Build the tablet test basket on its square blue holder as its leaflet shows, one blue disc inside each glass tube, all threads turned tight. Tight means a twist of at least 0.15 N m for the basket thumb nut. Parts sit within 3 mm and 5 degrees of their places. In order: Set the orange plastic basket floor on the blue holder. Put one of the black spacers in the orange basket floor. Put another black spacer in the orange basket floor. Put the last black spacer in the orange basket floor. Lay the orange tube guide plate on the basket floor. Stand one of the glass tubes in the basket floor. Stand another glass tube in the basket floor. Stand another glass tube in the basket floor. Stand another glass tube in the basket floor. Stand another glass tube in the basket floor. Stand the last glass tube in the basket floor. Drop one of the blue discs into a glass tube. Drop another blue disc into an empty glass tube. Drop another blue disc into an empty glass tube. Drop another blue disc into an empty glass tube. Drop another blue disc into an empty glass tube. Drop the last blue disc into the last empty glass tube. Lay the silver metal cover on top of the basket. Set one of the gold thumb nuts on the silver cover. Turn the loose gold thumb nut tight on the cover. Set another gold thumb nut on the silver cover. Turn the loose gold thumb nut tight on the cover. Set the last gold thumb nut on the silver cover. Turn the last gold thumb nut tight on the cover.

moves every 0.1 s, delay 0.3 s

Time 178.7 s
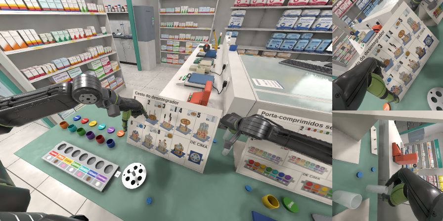C541 R587610341548584525456499590012t515527624i515563626m506544567r490541560l478540554e630561255 L472587330501600500428501431065t515507624i515399625m506457574r490460566l479461559e384551285

R494447491492500516500t500504499i500496499l501500500
R494450491492500515500t500507498i501493498m500500499
R495452491492500514500t500509498i501491498m500500497r500501498l501500498
R496458492493500512500r500500497
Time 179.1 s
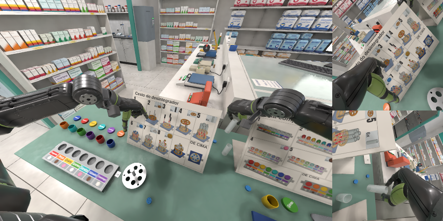C541 R584589338529595515456499590012t515527625i515563625m506544570r490541562l478540556e631552252 L472587330501600500428501431065t515507624i515399625m506457574r490460566l479461559e384551285

R496466493495501510500t501509498m500500497l500500498
R497476495496501507500m500500497r500501497l500501498
R498484496497500505500m500500497r500501497l500501498
R499492498
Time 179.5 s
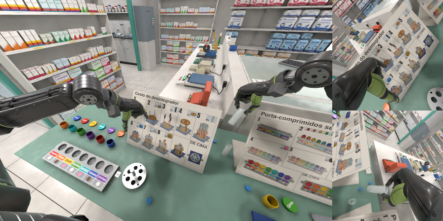C541 R581569334508600505455499590011t515527624i515563625m507544567r490541560l479540555e631547252 L472587330501600500428501431065t515507624i515399625m506457574r490460566l479461559e384551285

R500496499500500501500m500501498r500501498l500501499
hold
hold
hold
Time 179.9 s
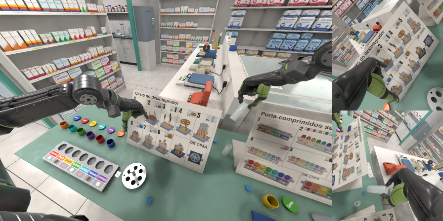C541 R580562332500600501456500590011t515527624i515563625m507544564r490542557l478541552e630545253 L472587330501600500428501431065t515507624i515399625m506457574r490460566l479461559e384551285

B495496495
B487489486
B478482476
B469475466
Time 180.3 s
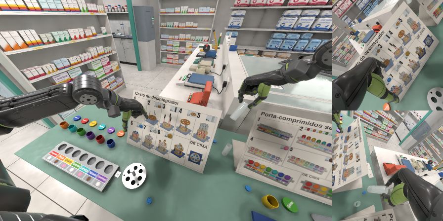C541 R580562332500600501456499590012t515527624i515563625m507545563r490543556l478542552e630545253 L472587330501600500428501431065t515507624i515399625m506457574r490460566l479461559e384551285

B461469459
R502499496 B455465453
B451462448
B448460445
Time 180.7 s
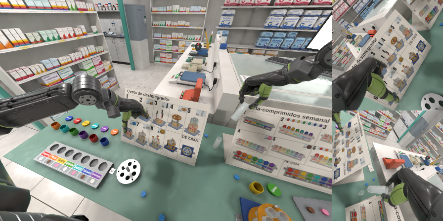C542 R581562331500600500456500590012t515527624i515563625m507545563r490543556l478542552e631545250 L473587328501600500428501431065t515507624i515399625m506457574r490460566l479461559e385551283

B448460445
B449461446
B452463449
B457467454
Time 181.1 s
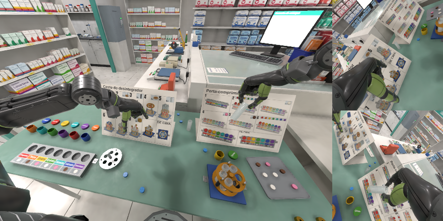C541 R580562332500600501456499590012t515527624i515563625m507545563r490543556l478542552e630545253 L472587329501600500428501431065t515507624i515399625m506457574r490460566l479461559e384551284

B464471460
B472477469
B480484479
B489492489
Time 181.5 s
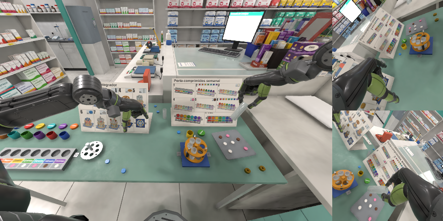C541 R580562333499600501456499590012t515527624i515563625m507545563r490543556l478542552e629545254 L472587330500600500428500431065t515507624i515399625m506457574r490460566l479461559e383551286

hold
hold
hold
hold
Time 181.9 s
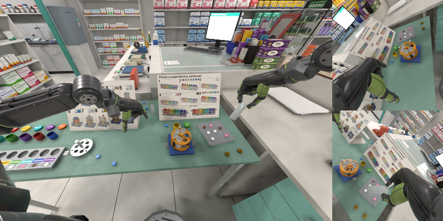C541 R579562333500600501456499590012t515527624i515563625m507545563r490543556l478542552e628545255 L472587330500600500428501431065t515507624i515399625m506457574r490460566l479461559e383552286

hold
hold
hold
hold
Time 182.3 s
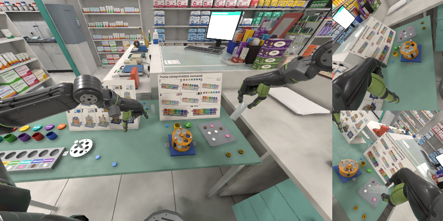C542 R580562332500600500456500590012t515527624i515563625m507545563r490543556l478542552e630545253 L473587330501600500428500431065t515507624i515399625m506457574r490460566l479461559e385551284

hold
R490504498501499497500
R480509496503499494500
R469514495505498491500
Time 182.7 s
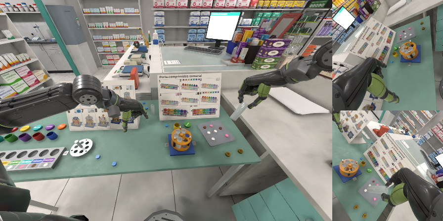C541 R580562332500600501456499590012t515527624i515563625m507545563r490543556l478542552e630545253 L472587330501600500428501431065t515507624i515399625m506457574r490460566l479461559e384551285

R461517495506497489500
R456520495507497488500
R454522495507497488500
R455523495507497487500e477495532
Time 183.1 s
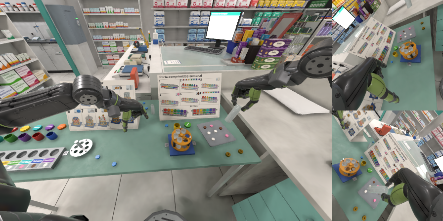C541 R573566332508600505454499589012t515527624i515563625m507545563r490543556l478542552e628545256 L472587330501600500428501431065t515507624i515399625m506457574r490460566l479461559e384551285

R455523495508497487500e471494535
R455522494508497488500e465496537
R455522493508496488500e462499537
R459521494507497489500e460499534
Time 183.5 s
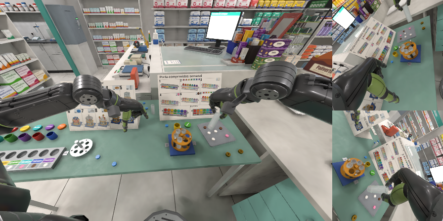C541 R554576331526595515450500587012t515527624i515563625m507545563r490543556l478542552e621543268 L472587330501600500428501431065t515507624i515399625m506457574r490460566l479461559e385551285

R465519495506497490500
R474516496505498493500
R484513497503499495500
R492510498502499497500
